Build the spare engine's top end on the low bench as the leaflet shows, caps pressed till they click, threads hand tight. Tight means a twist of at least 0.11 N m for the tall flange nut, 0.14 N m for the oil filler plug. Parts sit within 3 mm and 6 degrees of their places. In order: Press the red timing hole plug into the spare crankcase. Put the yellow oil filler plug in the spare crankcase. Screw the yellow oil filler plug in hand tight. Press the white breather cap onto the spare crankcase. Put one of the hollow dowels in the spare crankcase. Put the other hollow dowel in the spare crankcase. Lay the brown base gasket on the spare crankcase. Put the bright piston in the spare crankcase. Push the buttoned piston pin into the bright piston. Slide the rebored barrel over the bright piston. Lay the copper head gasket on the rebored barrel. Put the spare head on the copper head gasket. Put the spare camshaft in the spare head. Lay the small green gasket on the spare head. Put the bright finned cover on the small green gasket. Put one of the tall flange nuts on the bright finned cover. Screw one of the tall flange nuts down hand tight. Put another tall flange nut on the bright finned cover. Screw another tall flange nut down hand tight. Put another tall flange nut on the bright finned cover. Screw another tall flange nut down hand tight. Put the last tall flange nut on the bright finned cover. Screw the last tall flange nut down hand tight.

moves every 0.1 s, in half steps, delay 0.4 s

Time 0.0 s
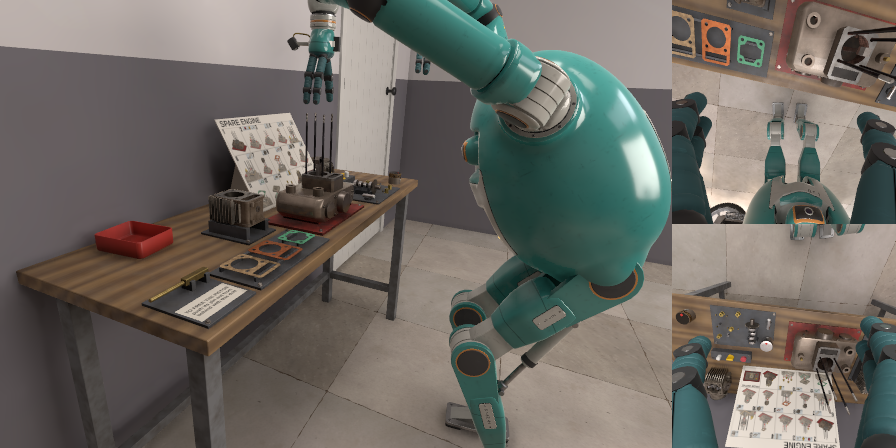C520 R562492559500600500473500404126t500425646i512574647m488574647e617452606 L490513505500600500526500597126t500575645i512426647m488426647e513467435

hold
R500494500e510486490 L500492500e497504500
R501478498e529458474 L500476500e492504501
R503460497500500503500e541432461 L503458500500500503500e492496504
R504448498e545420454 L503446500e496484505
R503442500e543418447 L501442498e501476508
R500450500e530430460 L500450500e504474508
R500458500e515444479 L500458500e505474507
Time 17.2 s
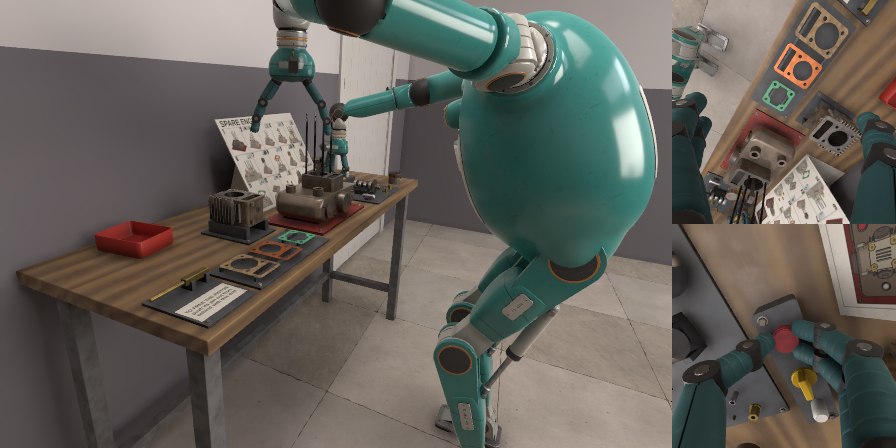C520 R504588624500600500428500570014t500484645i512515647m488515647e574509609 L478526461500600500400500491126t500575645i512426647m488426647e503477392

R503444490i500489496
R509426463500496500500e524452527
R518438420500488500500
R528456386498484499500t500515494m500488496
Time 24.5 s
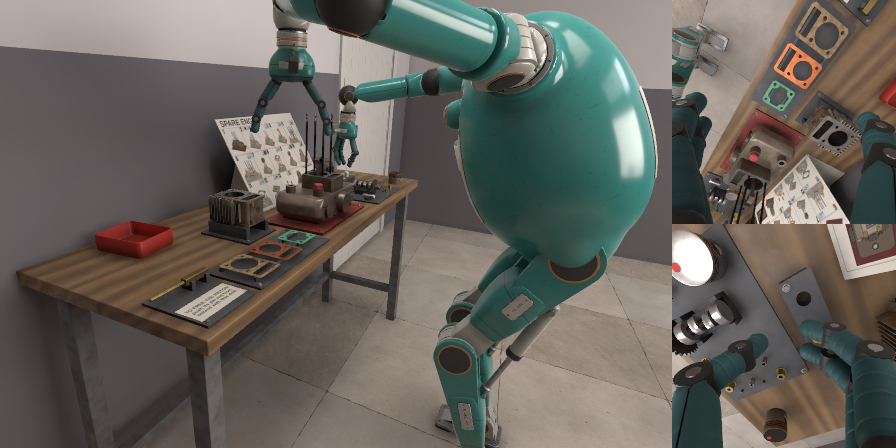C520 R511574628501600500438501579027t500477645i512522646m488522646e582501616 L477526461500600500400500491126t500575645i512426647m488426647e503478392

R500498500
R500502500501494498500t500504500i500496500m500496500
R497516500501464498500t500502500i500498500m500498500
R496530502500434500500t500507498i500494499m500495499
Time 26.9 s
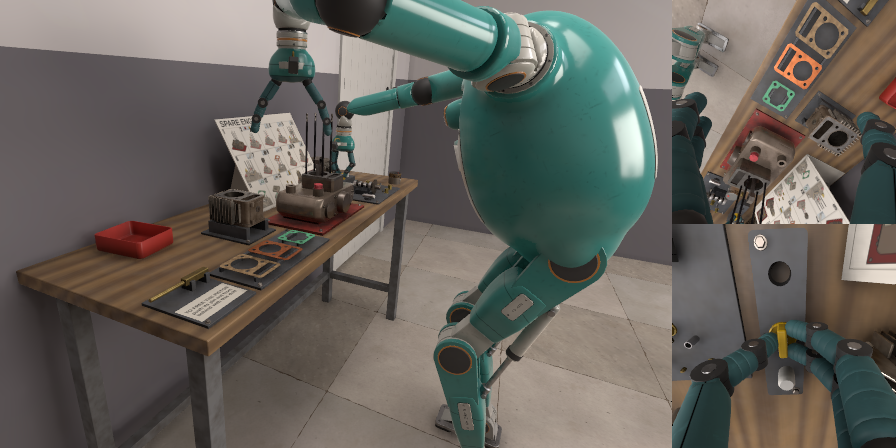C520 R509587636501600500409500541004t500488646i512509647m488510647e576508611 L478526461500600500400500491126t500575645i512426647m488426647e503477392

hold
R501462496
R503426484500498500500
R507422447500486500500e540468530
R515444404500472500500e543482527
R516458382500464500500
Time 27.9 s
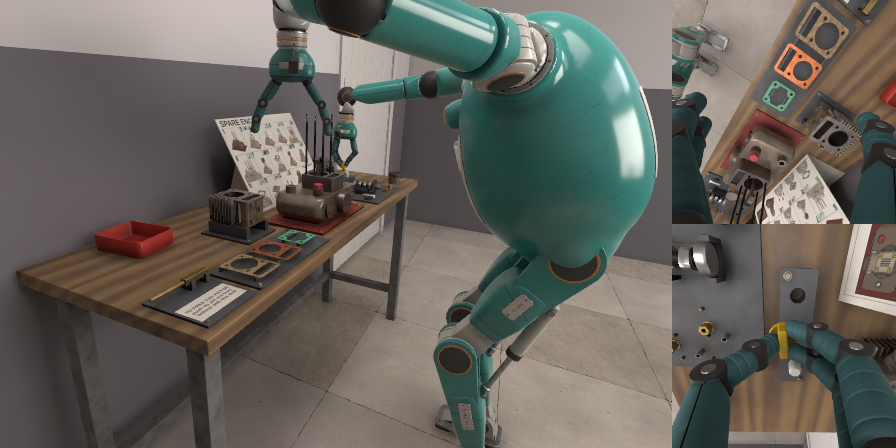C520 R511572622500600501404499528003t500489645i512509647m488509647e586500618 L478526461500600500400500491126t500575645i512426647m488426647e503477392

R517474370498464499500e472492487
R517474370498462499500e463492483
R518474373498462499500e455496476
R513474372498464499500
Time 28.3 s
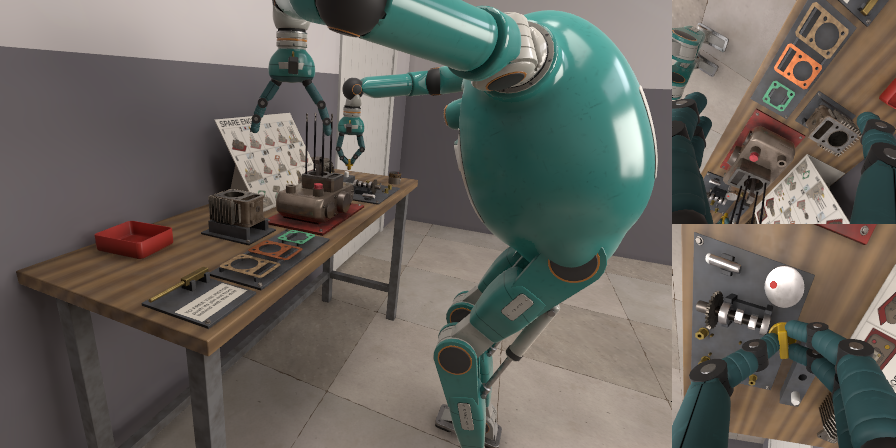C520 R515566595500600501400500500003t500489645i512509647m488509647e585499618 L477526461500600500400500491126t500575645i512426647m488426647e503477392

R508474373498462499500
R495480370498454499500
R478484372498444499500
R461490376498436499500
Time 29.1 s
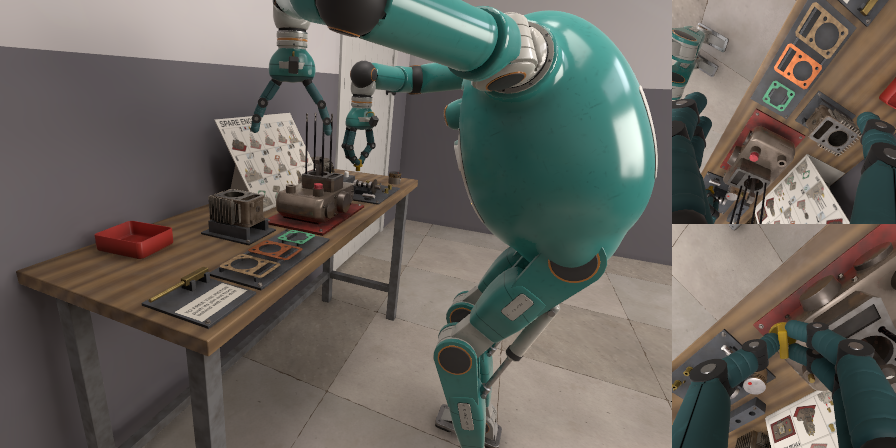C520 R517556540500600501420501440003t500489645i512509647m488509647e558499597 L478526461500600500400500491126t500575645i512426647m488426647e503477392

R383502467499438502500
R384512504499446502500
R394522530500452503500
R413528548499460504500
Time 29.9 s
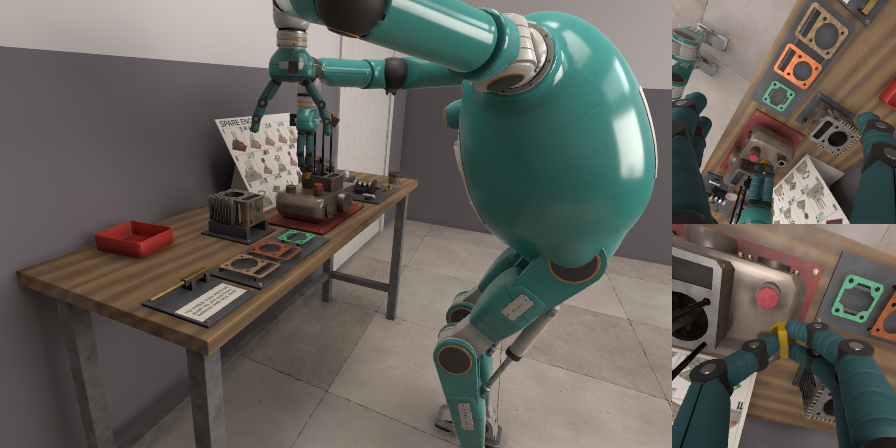C520 R480557517501600501495501400003t500489645i512509647m488509647e540496561 L477526461500600500400500491126t500575645i512426647m488426647e503478392

hold
hold
hold
R499502502
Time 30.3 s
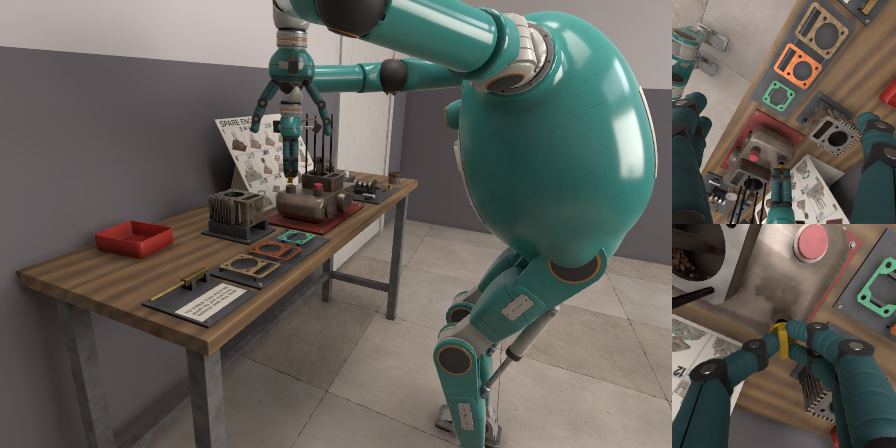C520 R471562525500600501511500401003t500489645i512509647m488509647e539498555 L477526461500600500400500491126t500575645i512426647m488426647e503478392

R499506502497500500500
R500510500
R502512501497500500500
R502512501
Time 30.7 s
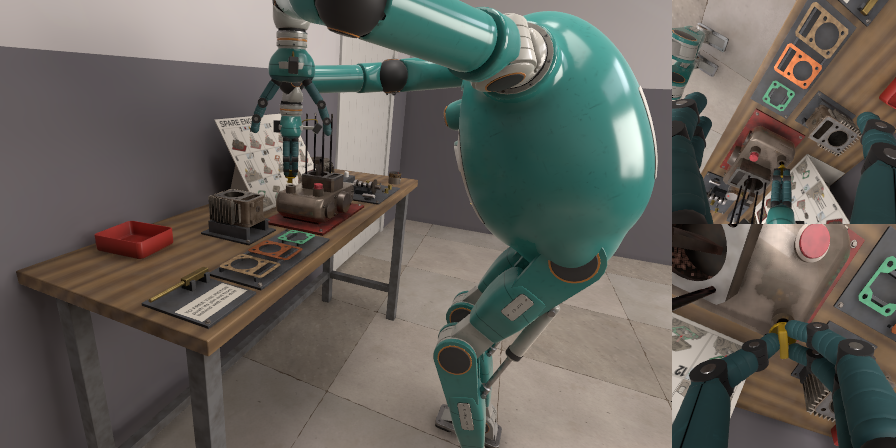C520 R471562525500600501510501401003t500489645i512509647m488509647e539498555 L477526461500600500400500491126t500575645i512426647m488426647e503478392

R500512500
R500512500
R500512500
hold
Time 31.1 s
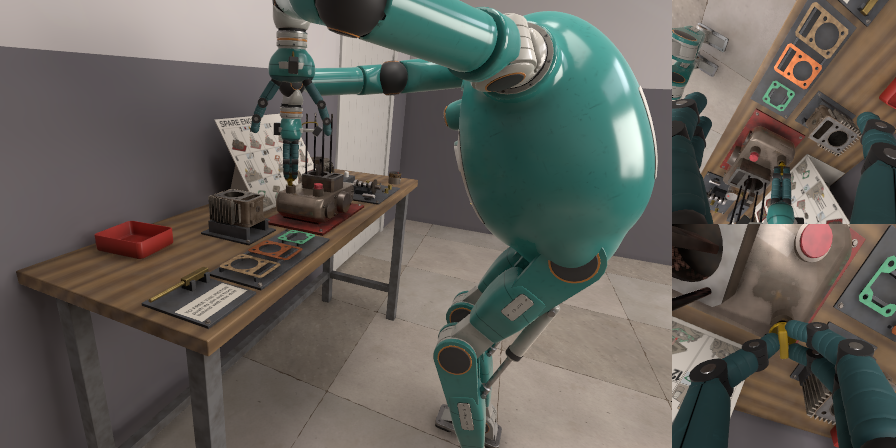C520 R471564525500600499511499401003t500489645i512509647m488509647e539500556 L478526461500600500400500491126t500575645i512426647m488426647e503478392

hold
hold
hold
hold
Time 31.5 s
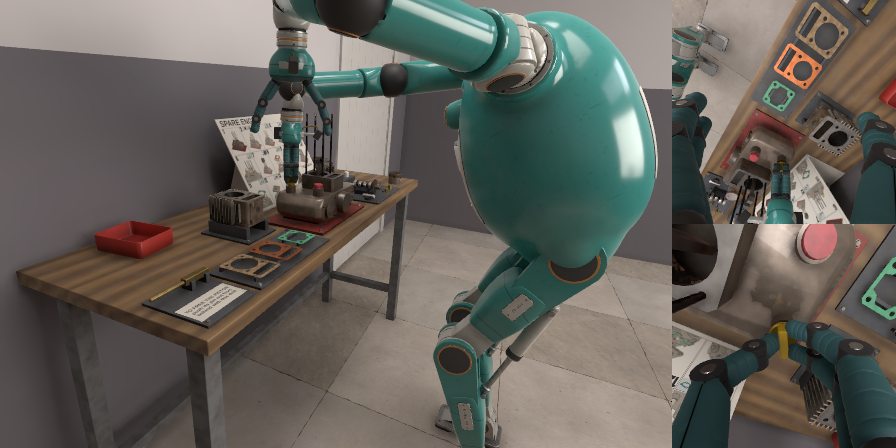C520 R471566525500600499510499401003t500489645i512509647m488509647e539501556 L478526461500600500400500491126t500575645i512426647m488426647e503478392

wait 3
R497500500500534500500
R497500500500572500500
R497500500500596500500
R499500502500608500500
R499500502500614500500
R499500502500616500500e500498500
R499500502500616500500
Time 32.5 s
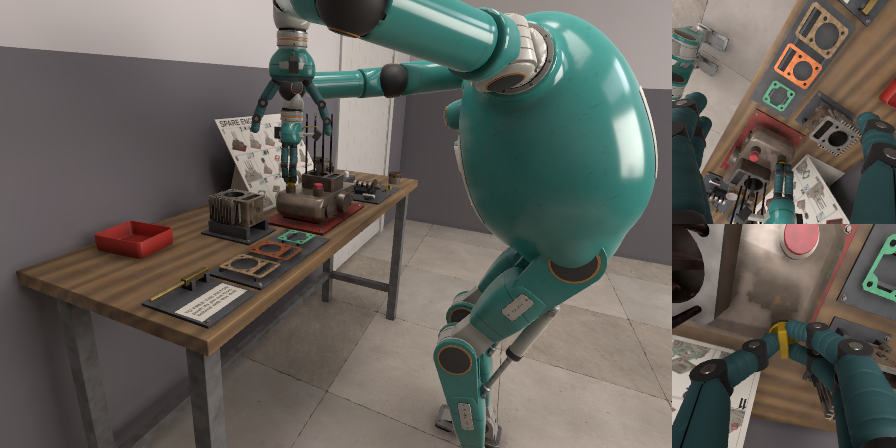C520 R471566525499600499486499401003t500489645i512509647m488509647e539501556 L478526461500600500400500491126t500575645i512426647m488426647e503478392

R499500502500606500500
R502500501500566500500
R502500501500524500500
hold
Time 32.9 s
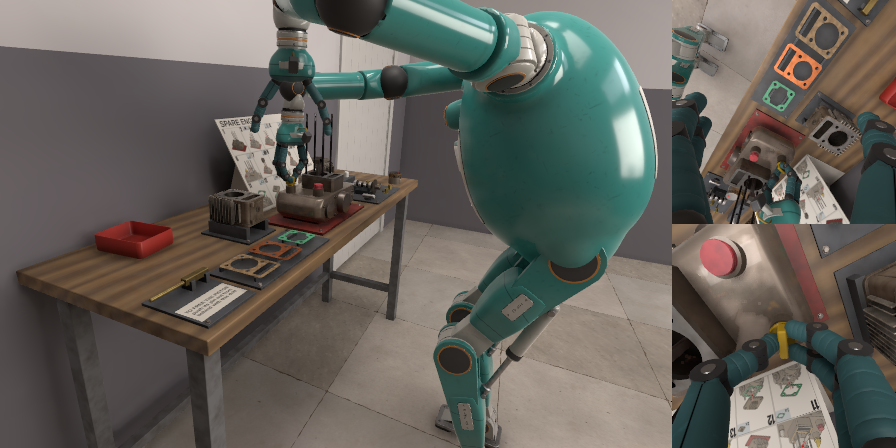C520 R471566525498600500413498452003t500489645i512509647m488509647e540502556 L478526461500600500400500491126t500575645i512426647m488426647e503477392

hold
R500500503501500498500t500506498i500495498m500495498
R500498503t500499500i500499500m500499500
Rt500498500i500502500m500501500
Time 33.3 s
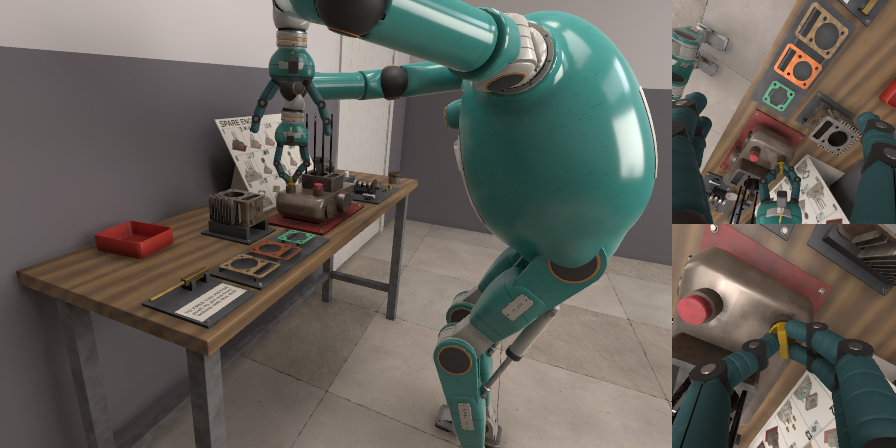C520 R471566525498600501401498489003t500489645i512509647m488509647e540502556 L477526461500600500400500491126t500575645i512426647m488426647e503478392

R502496501500500500500t500497500i500503500m500503500
R500496500t500497500i500504500m500504500
R498496499500498500500t500493500i500509499m500509499
R495494493500484500500t500492500i500510499m500509499
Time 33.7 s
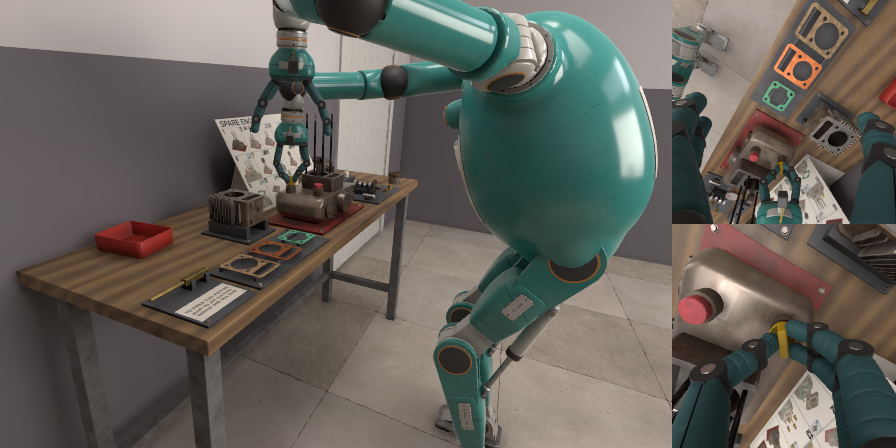C520 R471566525498600501401498490006t500487645i512510647m488511647e540502556 L477526461500600500400500491126t500575645i512426647m488426647e503478392

R490494490503468500500i500508500
R492496475503452503500
R495498465506438505500
R492500465508430506500
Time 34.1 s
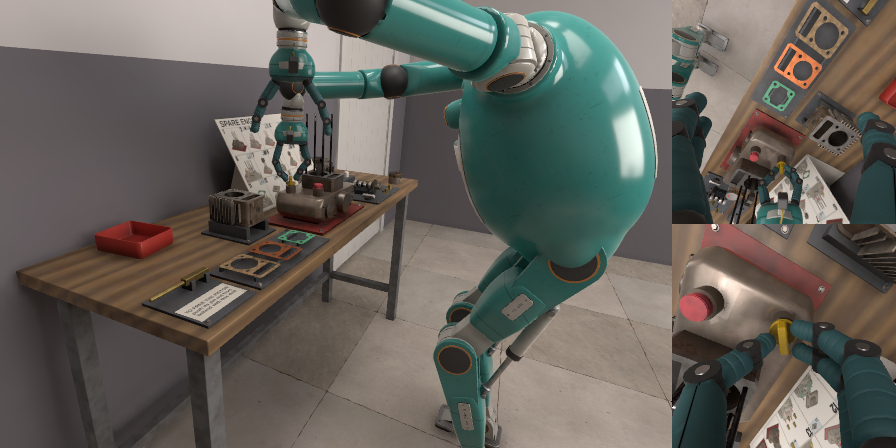C520 R470565525498600501401498485019t500481645i512517646m488518646e539501555 L478526461500600500400500491126t500575645i512426647m488426647e503478392

R487500472508430506500
R482500481508430506500
R481500492509432508500e498490490
R484502507509446505500e499492502
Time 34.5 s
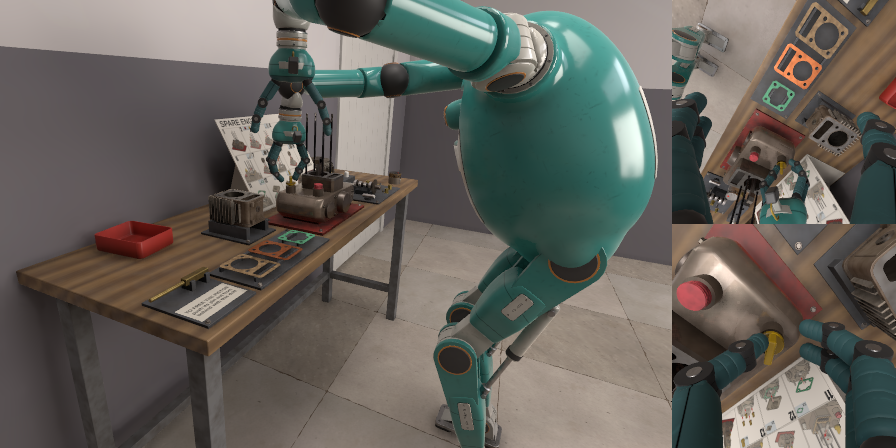C520 R469565520495600504413498451028t500477646i512521647m488522646e539501551 L478526461500600500400500491126t500575645i512426647m488426647e503478392

R488502521507460503500t500502500e498496512
R496502527504478501500
R502500530
R513504528t500497501
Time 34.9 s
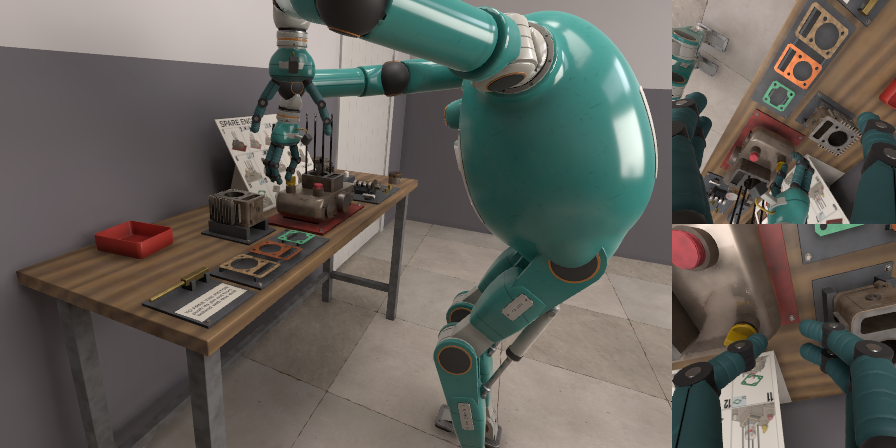C520 R466565516489599506447499415027t500478645i512521647m488522646e539500547 L478526461500600500400500491126t500575645i512426647m488426647e503478392

R521502522t500496501
R527502514t500495501
R532504502t500494501
R529502490t500494501
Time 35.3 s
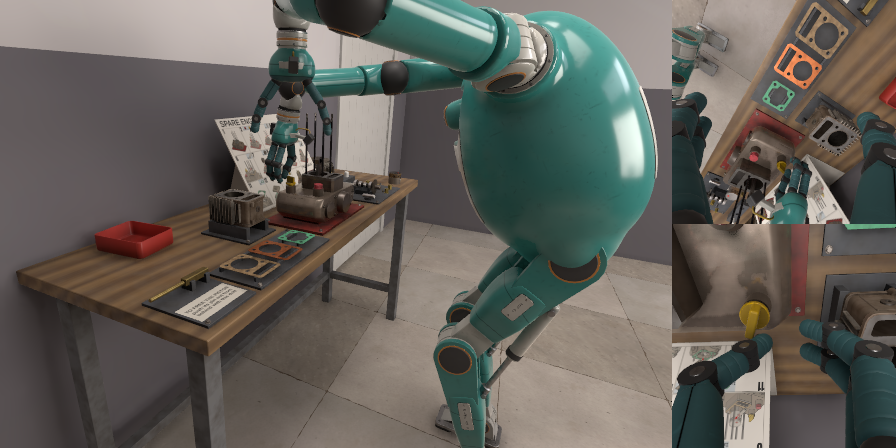C520 R465565521487599507460501409023t500481645i512521647m488522646e539499550 L478526461500600500400500491126t500575645i512426647m488426647e503478392

R524502480
R514502473
R505502471
R494500469t500502500
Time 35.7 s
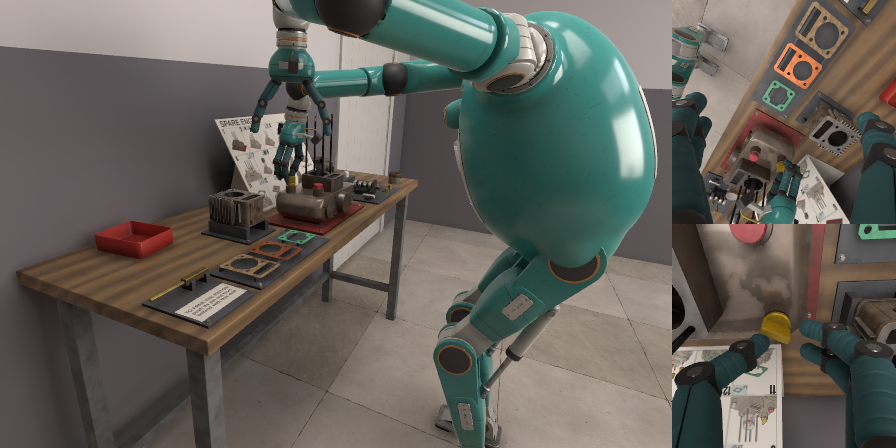C520 R470565524487599507459501409027t500477645i512521647m488522646e540500560 L477526461500600500400500491126t500575645i512426647m488426647e503478392

R484500475t500504500
R477500481t500505499
R471498492t500507499
R469498503
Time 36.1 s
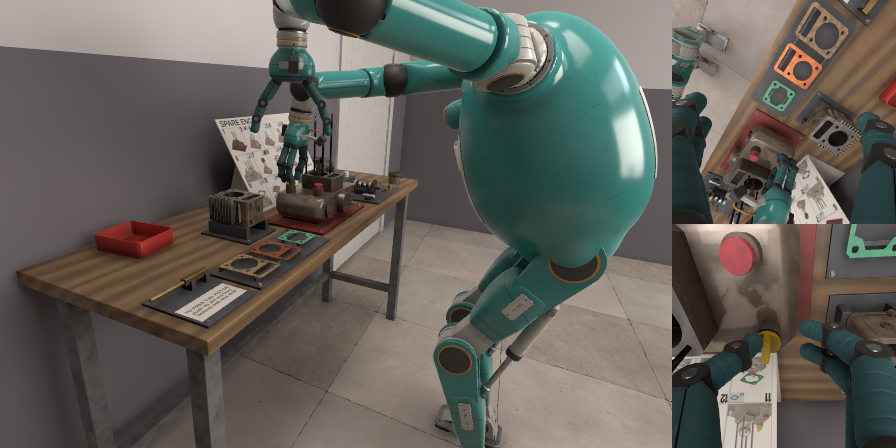C520 R472565519487599507459501409032t500472646i512521647m488522646e540501559 L478526461500600500400500491126t500575645i512426647m488426647e503478392

R473500517t500505499
R481500526
R489500530
R500500531t500498500
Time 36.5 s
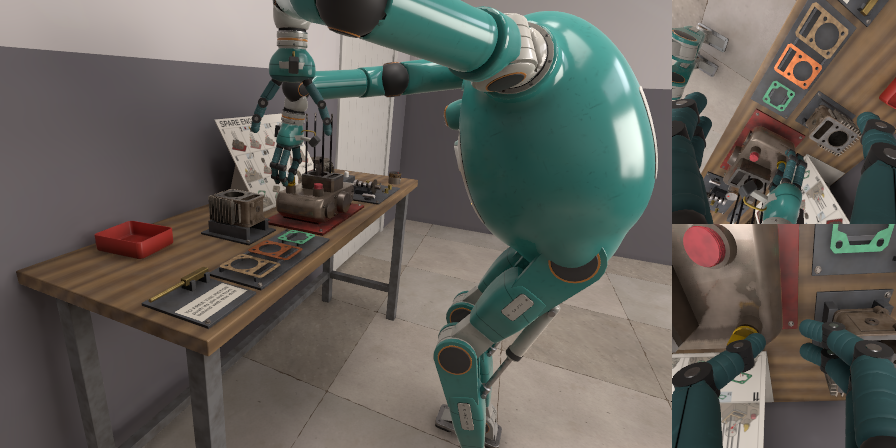C520 R467565516488599507459501409026t500478646i512521647m488522646e539500549 L478526461500600500400500491126t500575645i512426647m488426647e503478392

R511502527
R522502520t500495501
R528502513t500494502
R531502500t500493502
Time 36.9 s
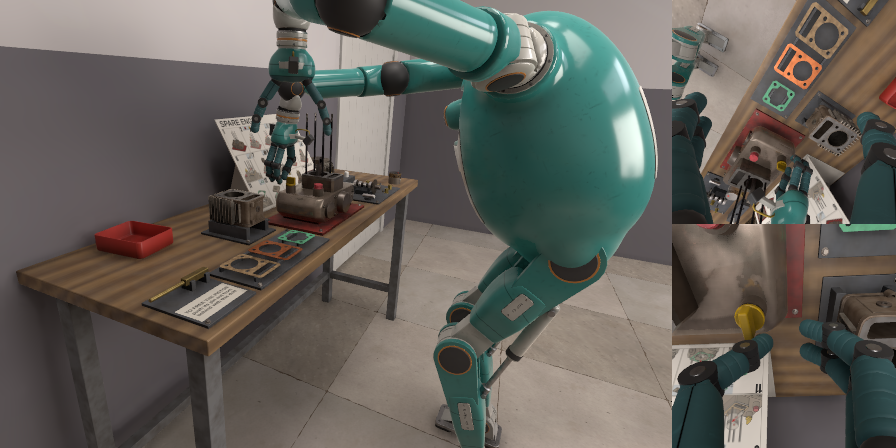C520 R464565520487599507459501409022t500482644i512521647m488522646e539500549 L478526461500600500400500491126t500575645i512426647m488426647e503478392

R530504488t500493502e504498524
R523504478
R514500470
R504500470
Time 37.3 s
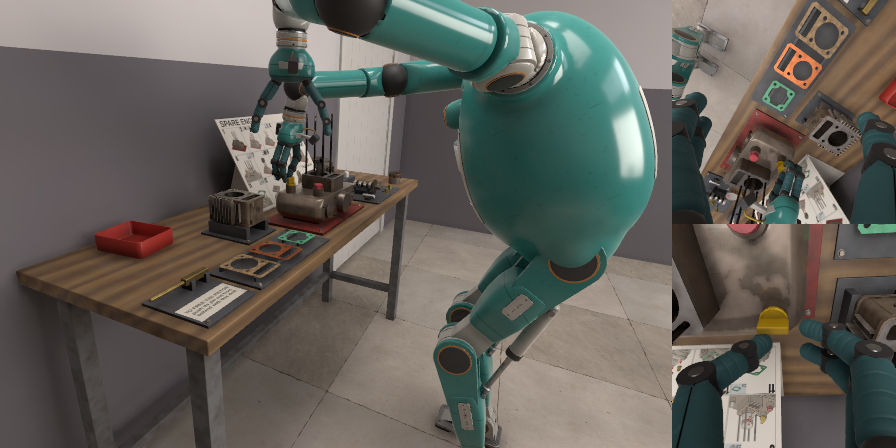C520 R469565524487599507459501409025t500479645i512521647m488522646e540501560 L477526461500600500400500491126t500575645i512426647m488426647e503478392

R493500471t500503499
R483500476t500504499
R475500483t500506499
R471500495t500507499
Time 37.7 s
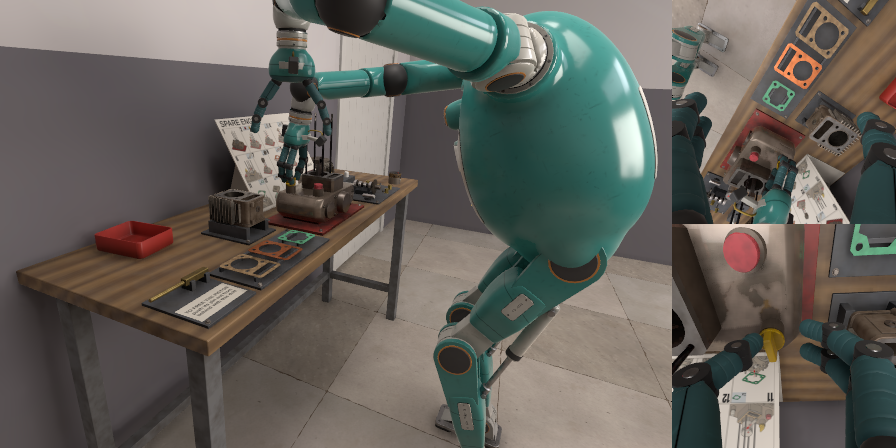C520 R473566519487599507459501409032t500472647i512521647m488522646e540500559 L478526461500600500400500491126t500575645i512426647m488426647e503478392

R469500506t500507498
R472500519t500505499
R481500526t500502499
R493500531
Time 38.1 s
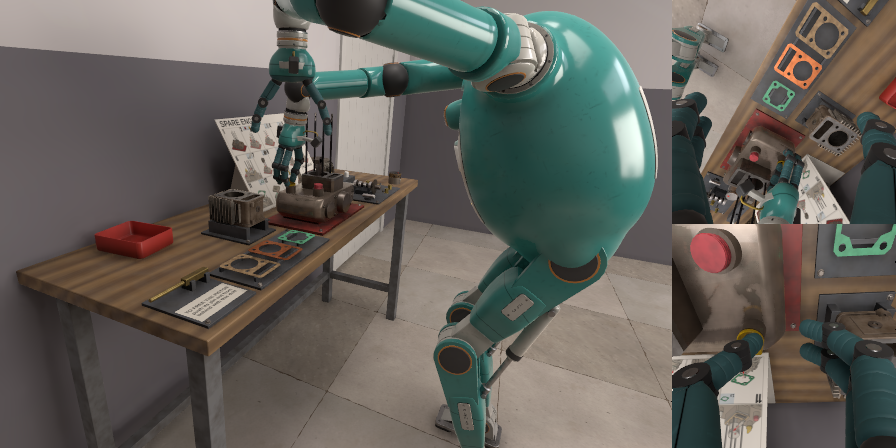C520 R469566516488599507459501409031t500474646i512521647m488522646e539500553 L478526461500600500400500491126t500575645i512426647m488426647e503478392

R503500531t500497501
R514502527
R523502519t500494502
R528502510t500493502
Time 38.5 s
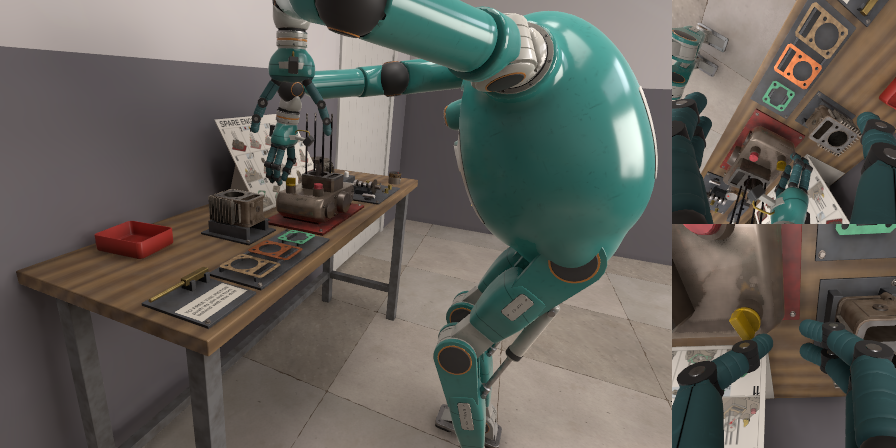C520 R465566519488599507459501409022t500482644i512521647m488522646e539500548 L477526461500600500400500491126t500575645i512426647m488426647e503478392

R528502500t500493502
R521500496t500494502
R511496499t500496501
hold
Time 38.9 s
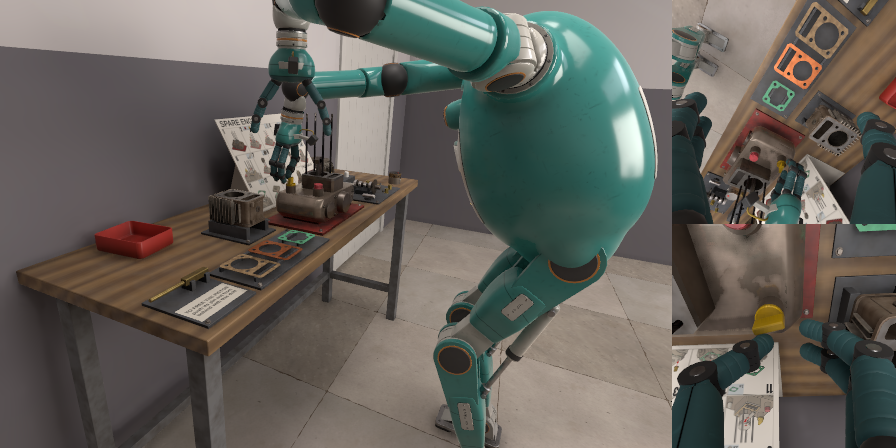C520 R468565524487599507459501409024t500480645i512521647m488522646e540501558 L477526461500600500400500491126t500575645i512426647m488426647e503478392

Rt500500499
Rt500503499
hold
R500500500500494500500t500503500
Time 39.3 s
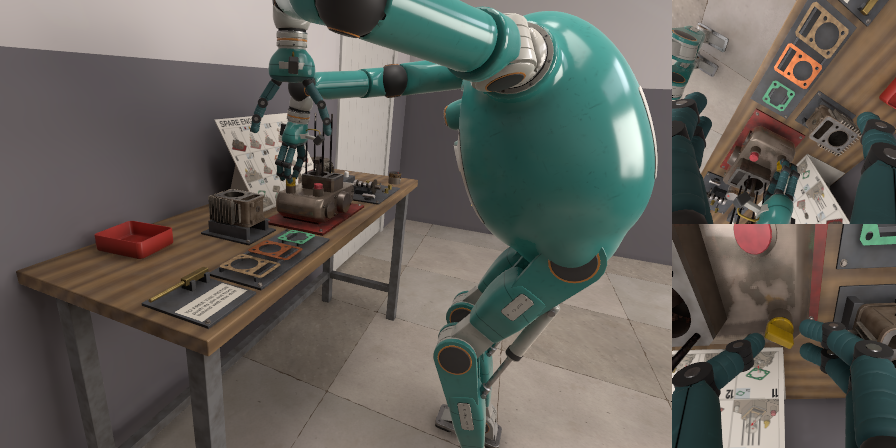C520 R471565524487599507459501409031t500474646i512521647m488522646e540501561 L478526461500600500400500491126t500575645i512426647m488426647e503478392

R499502502502464494500t500503500
R497506503503430487500t500503499
R497506503501414486500t500503499
R499508504500410487500t500501500e494494482
R499508504500408487500
R499506504499416489500t500499500
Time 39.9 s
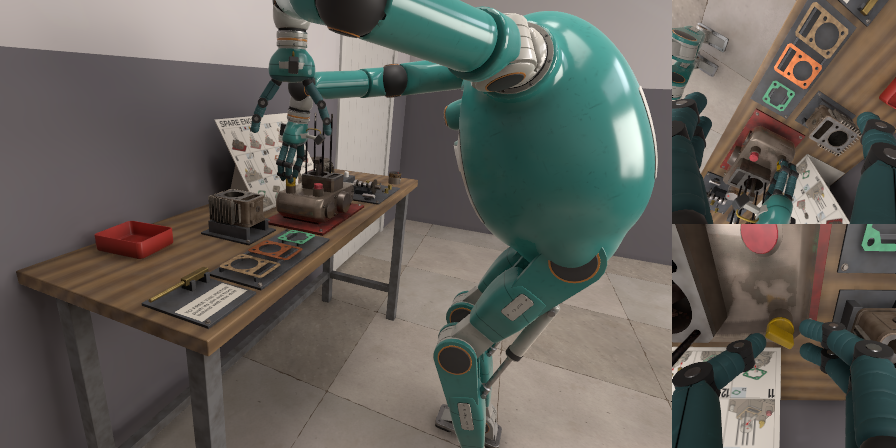C520 R471565524490599506476503403028t500477646i512521647m488522646e540501560 L478526461500600500400500491126t500575645i512426647m488426647e503478392

R499502502498446493500
R499500502
hold
R500500500500500500500
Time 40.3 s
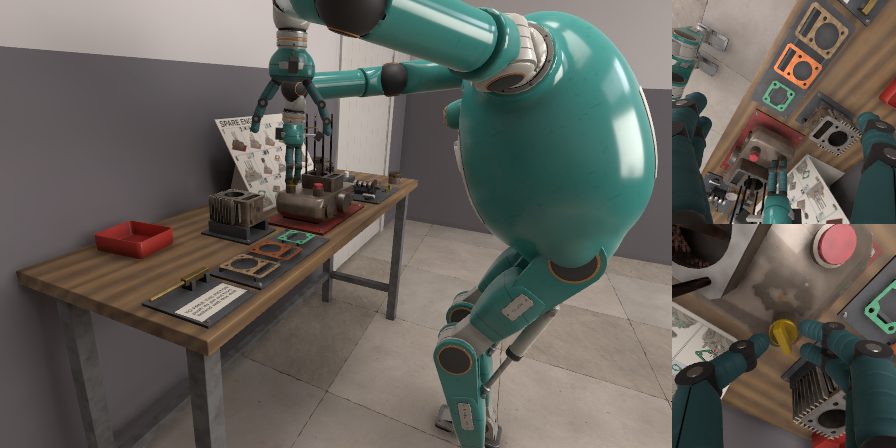C520 R471567525498600501541502409026t500478646i512521647m488522646e539500555 L478526461500600500400500491126t500575645i512426647m488426647e503478392

hold
hold
Rt500504500i500495500m500497500
Rt500505500m500496500
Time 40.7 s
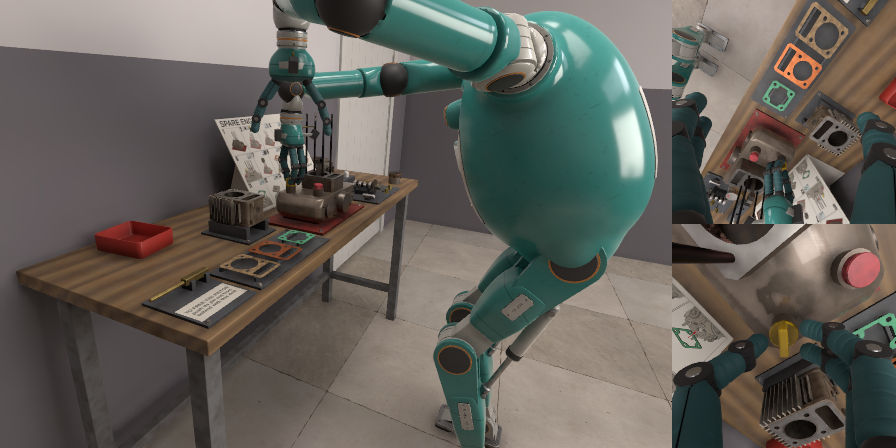C520 R471567525500600500555500416027t500477645i512521647m488522646e539500554 L478526461500600500400500491126t500575645i512426647m488426647e503478392

Ri500494500
Rt500505500i500494500m500496500
Rt500505500i500494500m500496500
Rt500505500i500494499m500496500
Rt500505500i500494499m500496500
Rt500505500i500495500m500496500
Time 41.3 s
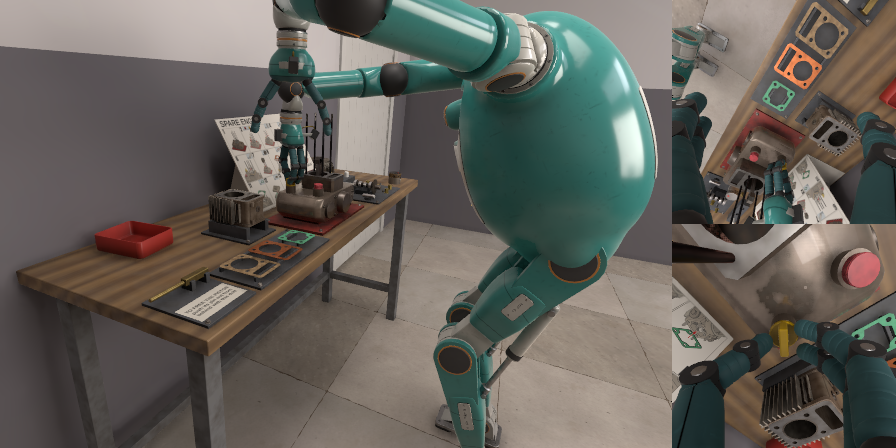C520 R471567525500600500555500416018t500482645i512516647m488518646e539500554 L478526461500600500400500491126t500575645i512426647m488426647e503478392

Rt500505500i500501500m500496500
Rt500499500i500501500m500496500
Rm500496500
Rt500506497i500495498m500497499
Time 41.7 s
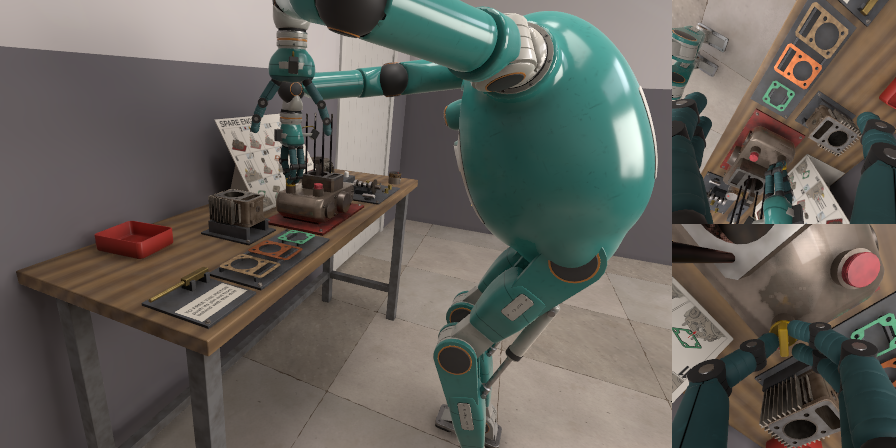C520 R471567525500600500555500416008t500488645i512511647m488514646e539500554 L478526461500600500400500491126t500575645i512426647m488426647e503478392

Rt500519492i500486494m500489495
Rt500529484i500478489m500481490
Rt500530482i500476488m500478488
R501500498
Rm500478488
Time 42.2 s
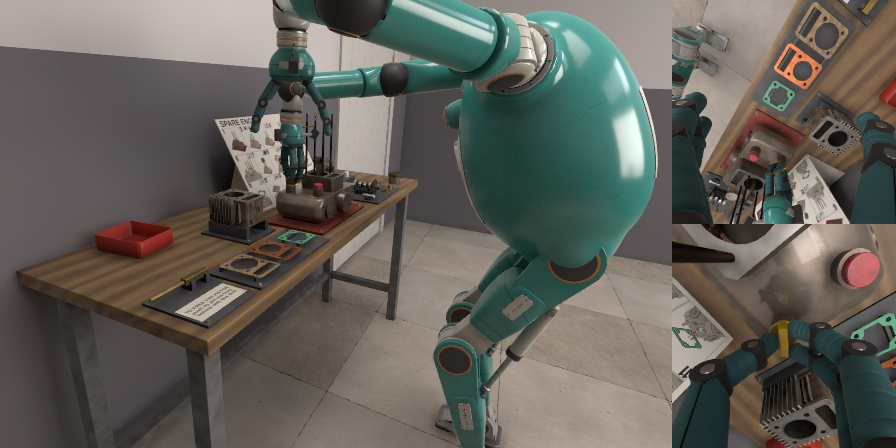C520 R471567525500600501555501416003t500490645i512510646m488510646e539500554 L477526461500600500400500491126t500575645i512426647m488426647e503478392

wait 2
R501500498500516500500
R501500498500530500500
R501500498500536500500
R501500498500538500500
R501500498500540500500
R501500498500538500500
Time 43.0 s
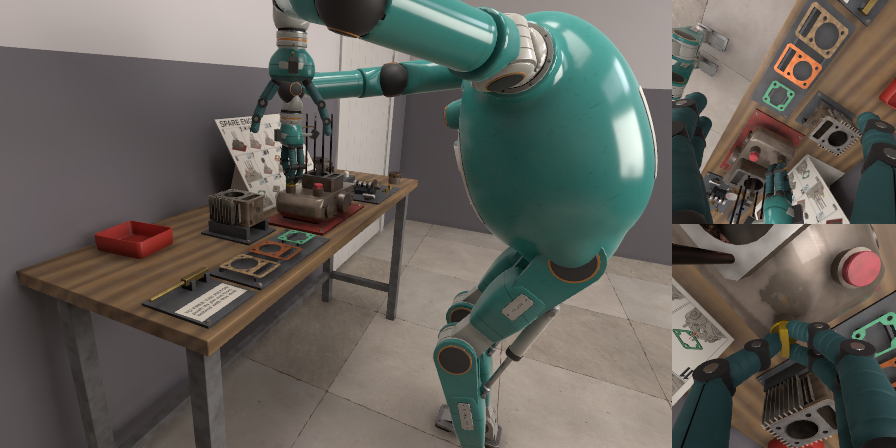C520 R471567525500600501548501412001t500491645i512509646m488510646e539500554 L477526461500600500400500491126t500575645i512426647m488426647e503478392

R501500498500528500500
R500500500500488500500
hold
hold
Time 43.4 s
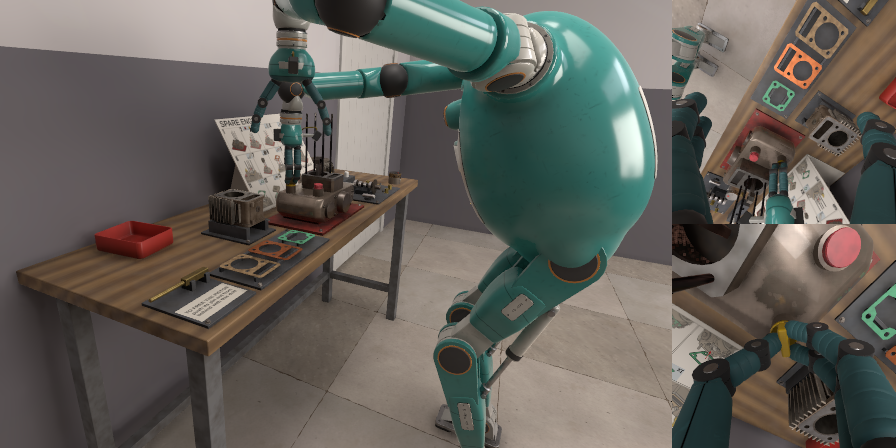C520 R471567525500600501526501403001t500491645i512508646m488511646e539501554 L477526461500600500400500491126t500575645i512426647m488426647e503478392

hold
hold
R500500500500522500500
R500500500500540500500
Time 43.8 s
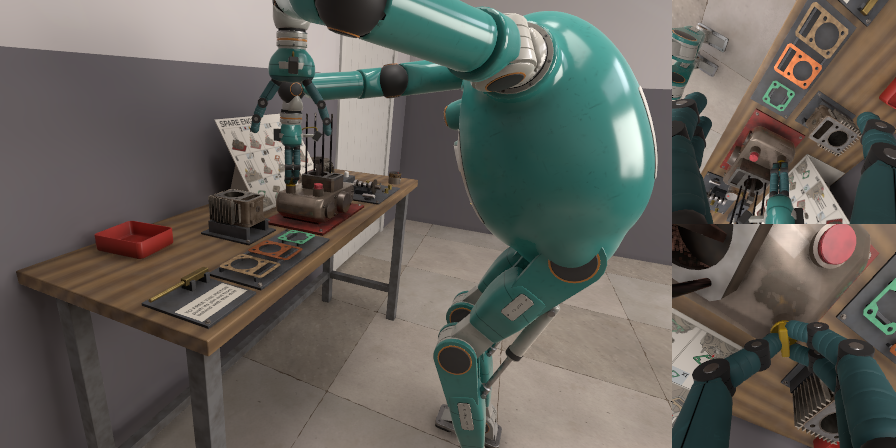C520 R471567525500600501525501403001t500491645i512509646m488510646e539501554 L477526461500600500400500491126t500575645i512426647m488426647e503478392

R500500500500530500500
hold
hold
R501496498t500522487i500484492m500481491
R500492500t500508497i500494498m500493498
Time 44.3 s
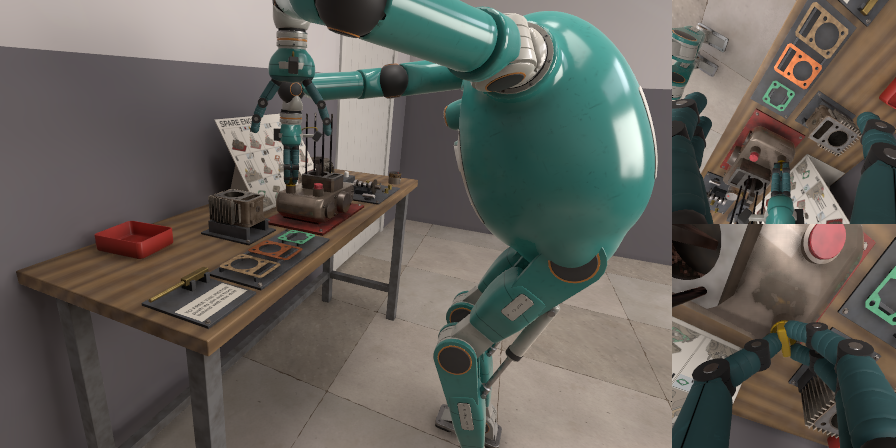C520 R471567525500600501511501401002t500491645i512508646m488511646e539501554 L478526461500600500400500491126t500575645i512426647m488426647e503478392

R500486500t500499500i500501500m500501500
R505476497t500498500i500502500m500502500
R524460480500502500500t500497499i500503499m500503499
R546456462500502500500t500497499i500504499m500504499
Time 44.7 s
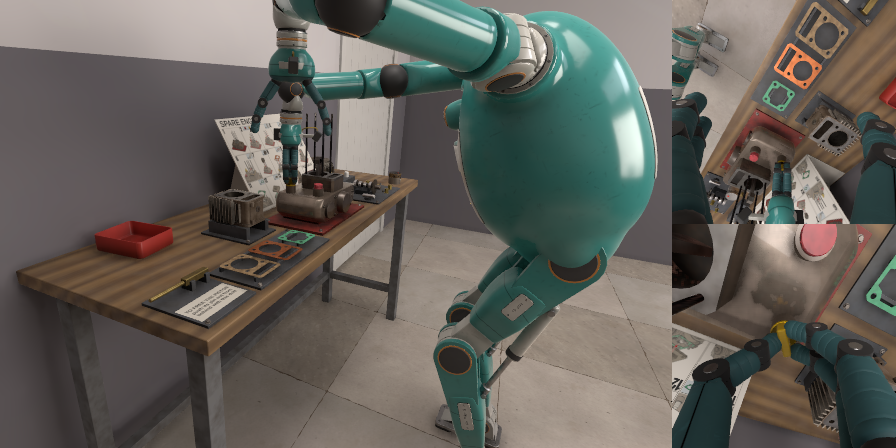C520 R471567525500600501507501400002t500490645i512508646m488512646e539501554 L477526461500600500400500491126t500575645i512426647m488426647e503478392

R571470463500504500500t500489500i500512500m500510500e511492560
R594488470500506500500i500511501m500508501e517502571
R610498488500508497500i500509501e527510578
R620500507500508497500t500496500
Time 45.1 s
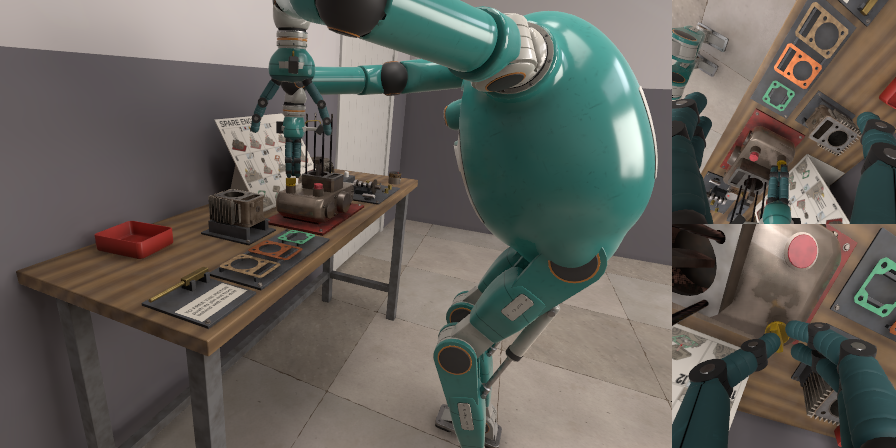C520 R474561522500600501506501400007t500488645i512510646m488514646e539499557 L478526461500600500400500491126t500575645i512426647m488426647e503478392

R611502541500508497500
R594502578500508497500t500499500
R575502604500508497500
R562502614500508497500
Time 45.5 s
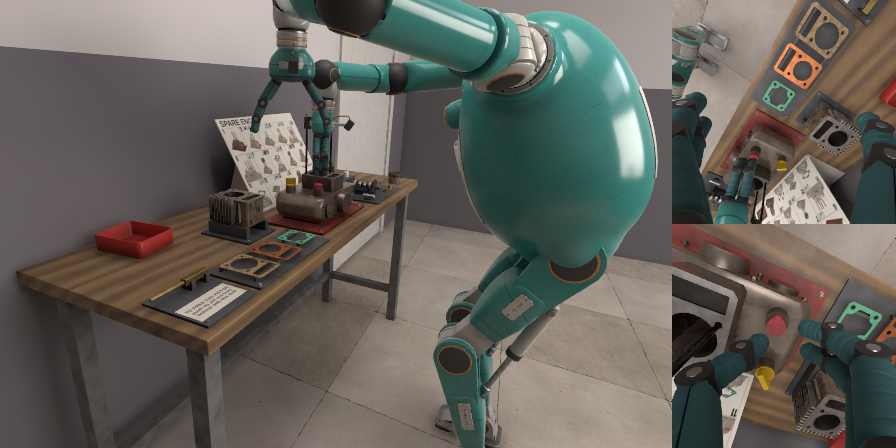C520 R498558518499600501501501400027t500477645i512521646m488522647e545500576 L477526461500600500400500491126t500575645i512426647m488426647e503477392

R548506621500502497500e582490592
R536510624500496497500e586486582
R522514626500488497500e581488568
R507518629500482500500e575490553
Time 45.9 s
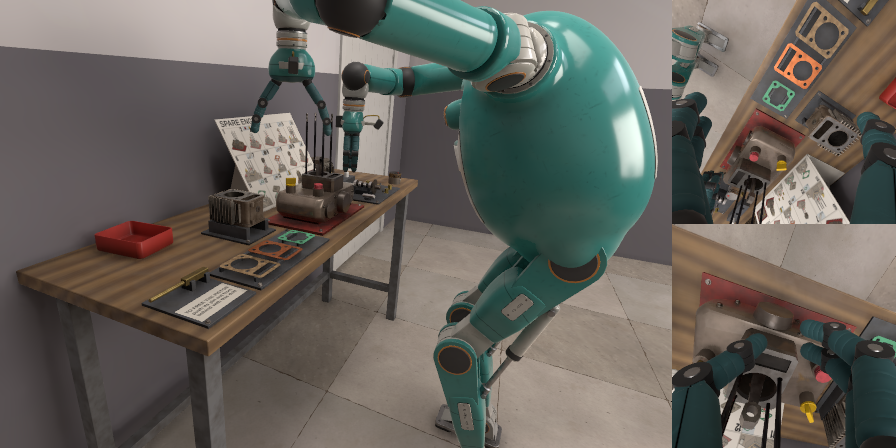C520 R514558535499600501496501400029t500476645i512522647m488522647e555501593 L477526461500600500400500491126t500575645i512426647m488426647e503478392

R497520628500478500500e563488540
R494520629500478500500
R495522627501478498500
R493520630502476501500
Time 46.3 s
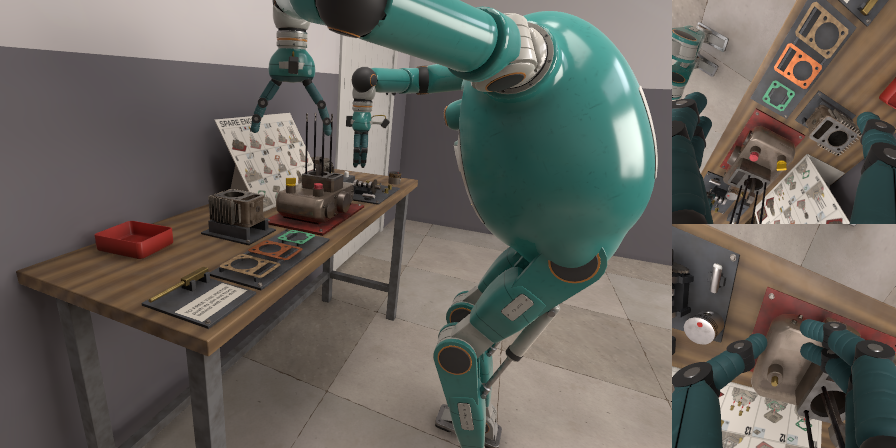C520 R520561565500600500503500400029t500476645i512522647m488522647e577499614 L478526461500600500400500491126t500575645i512426647m488426647e503478392

R492520627502476501500
R492522627500476500500
R492520625500476500500
R494522629502476501500
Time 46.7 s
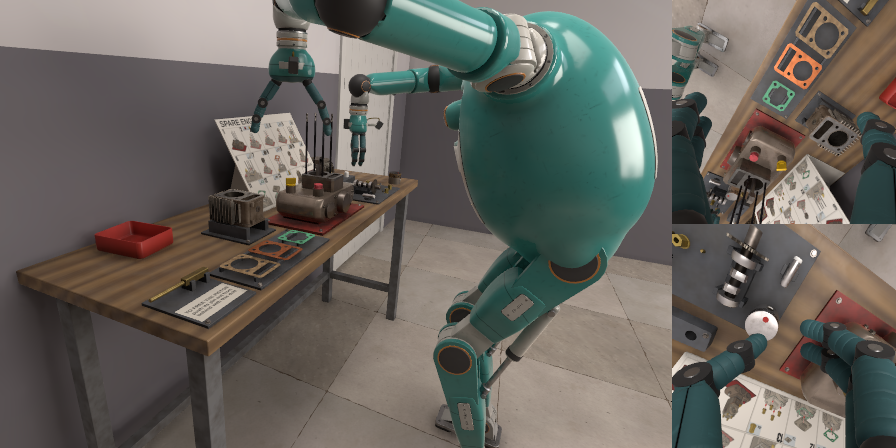C520 R519565592501600500519500402029t500476645i512522647m488522647e587497619 L478526461500600500400500491126t500575645i512426647m488426647e503478392

R494520626502478501500
R492520625503478500500e474508487
R493518610503478500500e463508483
R493514592502482501500
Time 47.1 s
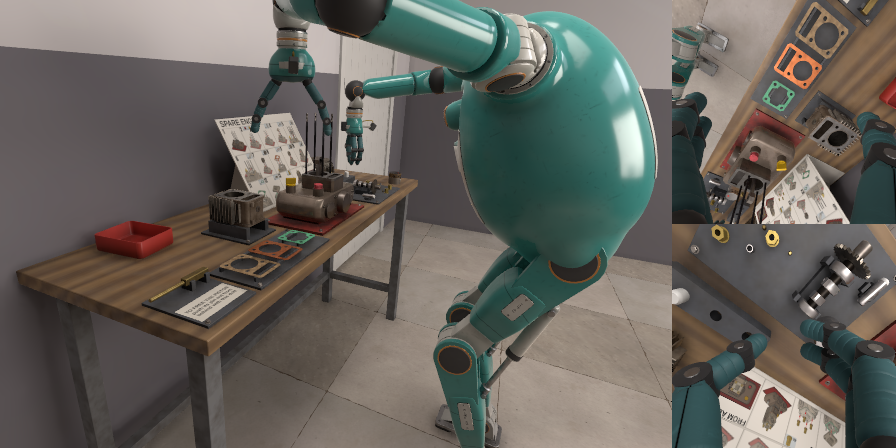C520 R517569616501600499534499406029t500476645i512522647m488522647e590498620 L477526461500600500400500491126t500575645i512426647m488426647e503478392

R495510560502488501500
R497504526
hold
R497500497
